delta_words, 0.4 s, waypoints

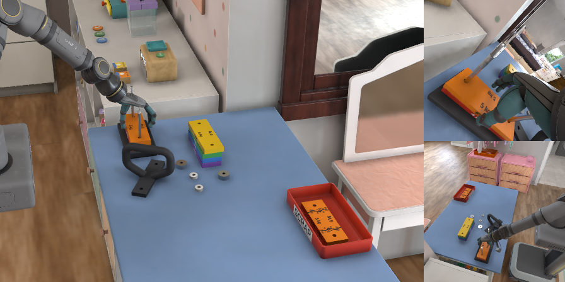R -201 1021 1769, 0 100 1, 98 0 22, 64, tips 12 1 105, 20 78 106, 5 78 106. Base. Camera 1081, 1 52 85, 100 -2 0

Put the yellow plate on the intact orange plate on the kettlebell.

R right 74 up 28 near 19 ccw 1 open 4t500498500i500502500m500502500 B499501500
